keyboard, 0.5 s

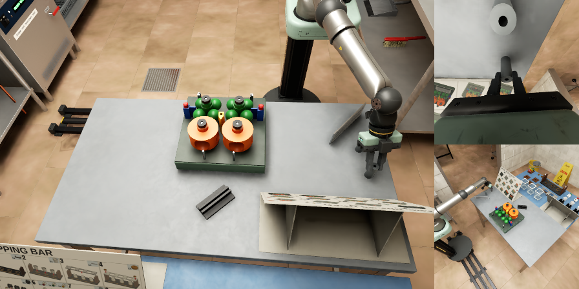R 443 855 484, 4 90 -44, 100 0 8, 24. Base. Camera 912, -6 82 57, 100 7 0

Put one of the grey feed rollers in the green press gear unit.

> a21 r37 w2 e1 x9
